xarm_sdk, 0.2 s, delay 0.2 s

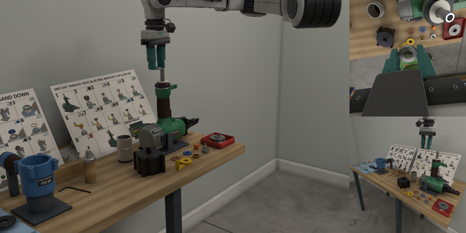R 845 153 332, 0 0 -100, 23 -97 -1, 34. Camera -342 912 555, 79 -55 -28, -58 -81 -3
arm.set_servo_cartesian([844.9, 152.8, 332.2, -179.7, 0.2, 13.3])
arm.set_gripper_position(306)

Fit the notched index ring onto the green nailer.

arm.set_servo_cartesian([901.3, 95.6, 335.8, -179.9, 0.0, 13.2])
arm.set_gripper_position(5)
